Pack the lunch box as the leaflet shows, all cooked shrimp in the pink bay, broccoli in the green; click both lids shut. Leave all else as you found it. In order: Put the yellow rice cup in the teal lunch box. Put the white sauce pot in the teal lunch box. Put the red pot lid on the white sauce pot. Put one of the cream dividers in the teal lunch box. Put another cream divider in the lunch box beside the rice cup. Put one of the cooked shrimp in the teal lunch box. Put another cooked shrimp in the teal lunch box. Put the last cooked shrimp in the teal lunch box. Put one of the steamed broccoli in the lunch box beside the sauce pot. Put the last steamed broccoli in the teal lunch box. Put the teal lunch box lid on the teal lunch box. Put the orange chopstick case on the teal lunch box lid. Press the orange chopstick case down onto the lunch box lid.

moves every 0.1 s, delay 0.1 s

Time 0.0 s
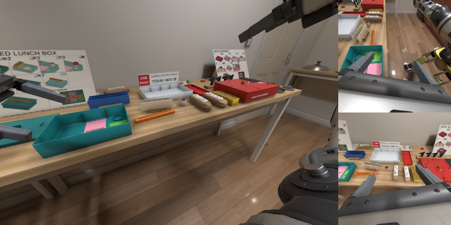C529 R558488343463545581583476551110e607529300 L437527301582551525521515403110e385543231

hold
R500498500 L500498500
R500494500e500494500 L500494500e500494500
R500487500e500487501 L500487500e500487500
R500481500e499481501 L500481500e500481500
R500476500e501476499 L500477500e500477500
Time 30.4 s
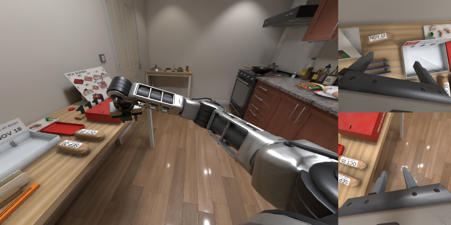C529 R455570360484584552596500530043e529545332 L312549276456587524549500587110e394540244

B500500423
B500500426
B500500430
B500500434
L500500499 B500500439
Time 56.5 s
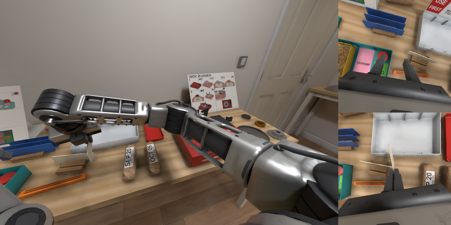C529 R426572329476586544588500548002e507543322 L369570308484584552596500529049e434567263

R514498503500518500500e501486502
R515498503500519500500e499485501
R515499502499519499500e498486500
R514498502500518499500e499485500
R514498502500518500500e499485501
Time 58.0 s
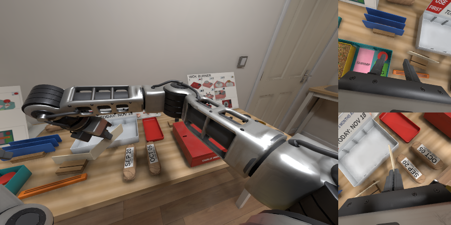C529 R444569331514586548596500473002e506528322 L369570308484584552596500529049e434567263

B500500510
B500500522
L499500499 B500500534
R499500499 B500500545
B500500554
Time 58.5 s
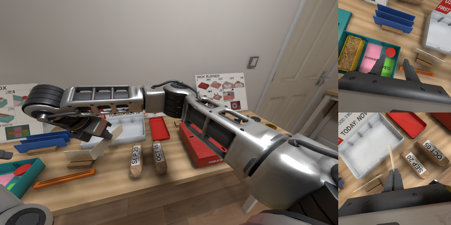C529 R444570331514586548596500473002e508528322 L369570308484584552596500529049e434567264

R499500500 L500500499 B500500562
R499500500 L499500499 B500500569
B500500574
B500500577
L500500499 B500500579
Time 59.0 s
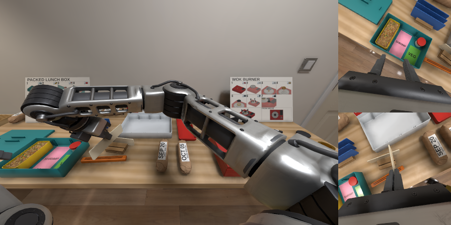C529 R443570331514586548596500473002e509528322 L369570307484584552596500529049e435567265

B500500580
B500500578
B500500574
B500500568
B500500561
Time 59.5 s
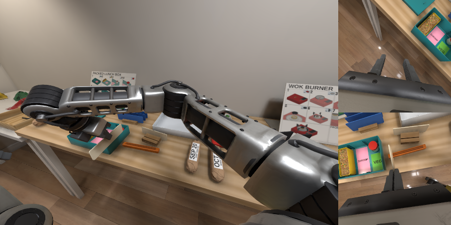C529 R443570331514586548596500473002e508528322 L369570307484584552596500529049e435567265

L501500501 B500500553
B500500543
B500500533
L501500501 B500500522
R501500501 B500500510
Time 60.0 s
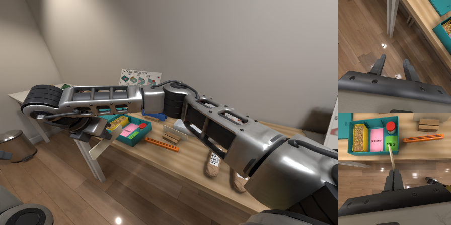C529 R443570331514586548596500473002e506528322 L369570307484584552596500529049e434567264

R502500501 L501500502 B506500498
B519500486
R500501501499501500500 B534499476
R499502503 B547498467
L500501502 B556498461
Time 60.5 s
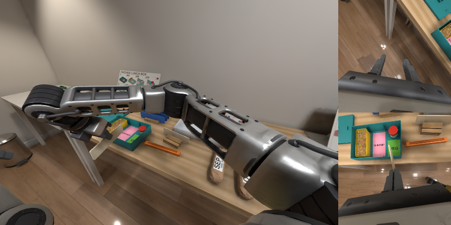C529 R444569331514586548596500472002e506528323 L369570308484584552596500529049e434567264

B559498459
B557498461
B550498465
B540499472
B526500481
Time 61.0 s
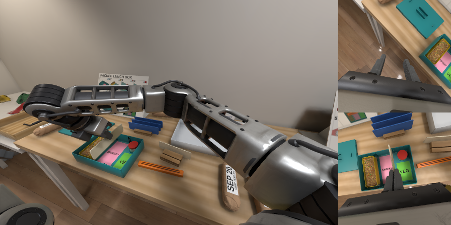C529 R444570331514587548596500472002e506528320 L370570308484584552596500529049e435567260

R500499498 L500499497 B511500492
L500498497
hold
hold
hold
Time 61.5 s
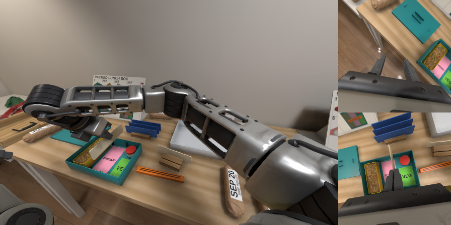C529 R444570331514587548596500472002e506528322 L369570308484584552596500529049e434567263

hold
hold
R501510500e502499501
R501520500e502499501
R501521500e502500501
R501515500e502500501
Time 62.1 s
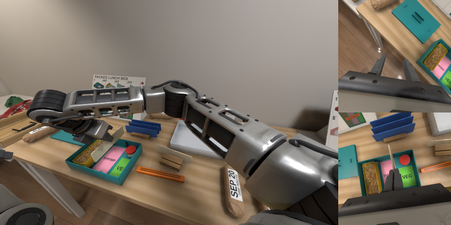C529 R444574331514587548596500472002e506528322 L369570308484584552596500529049e434567263

R501508500
hold
hold
R500500499
hold
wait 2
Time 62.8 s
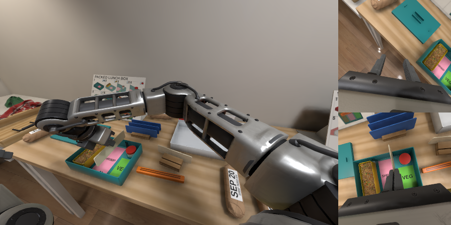C529 R444578331514587548596500472002e507528322 L369570308484584552596500529049e434567263

R500506500e501497500
R501512500e501496500
R501514500e500500500
R501513500e499504500
R500512500e499506500
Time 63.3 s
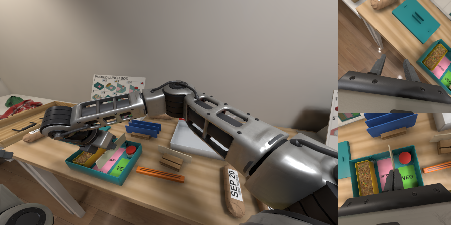C529 R445583331514587548596500472002e507527322 L369570308484584552596500529049e434567263

R500512500e500504500
R500514500e500505500
R500517500e499510500
R500519500e497511499
R500518500
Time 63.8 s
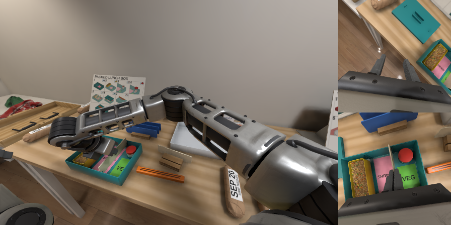C529 R445591331514587548596500472002e506531322 L369570308484584552596500529049e434567263

R500514500
R500510501
hold
R500502500
hold
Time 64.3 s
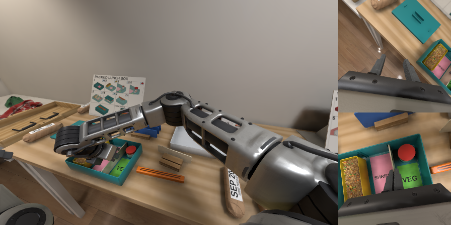C529 R445596331514587548596500472002e505534322 L369570308484584552596500529049e434567263

hold
R500501500500500500515
hold
R500500500
hold
R501489500
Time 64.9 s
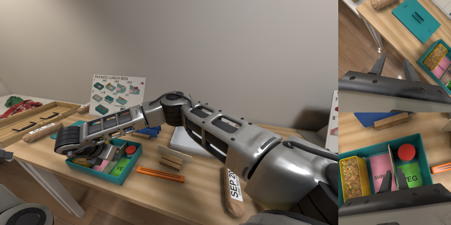C529 R445596331514587548596500472017e505534322 L369570308484584552596500529049e434567263

R501471500500499500500
R505463501500496500500
R512470501500492500500
R520481503500487500500
R524488504500484500500
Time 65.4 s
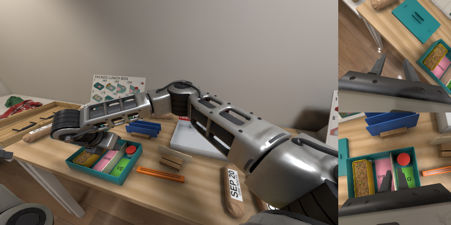C529 R448583331510587549598500480017e510528324 L369570308484584552596500529049e434567263

R526492504500482499500
R526494504500482499500
R526495504500482500500
R527494504500482500500
R527493504500481500500
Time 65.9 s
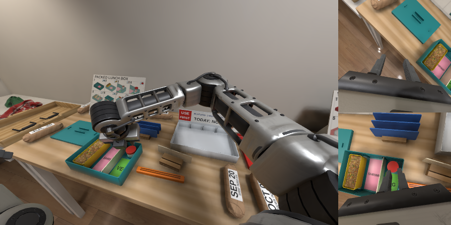C529 R461579333495586550599500510017e530524331 L369570308484584552596500529049e434567263

R526494503500481500500
R526494503500482500500
R526493503500482499500
R527493503500482499500
R527494502500482500500
